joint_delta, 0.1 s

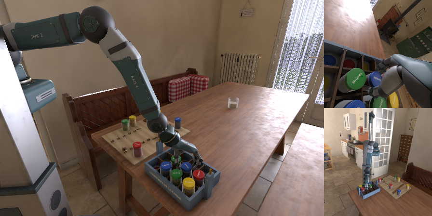R joints 97 72 86 -16 -9, -2 -609 819, -10 -1 -100, 1 -100 0, 52, tips 15 14 124, 24 80 126, 6 80 125. Torso joints 793. Base. Camera -525 -482 1303, 92 -6 -39, -7 -100 -2

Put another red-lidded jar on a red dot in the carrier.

R500492506502500501t500499500i500500500m500500500 B500500500
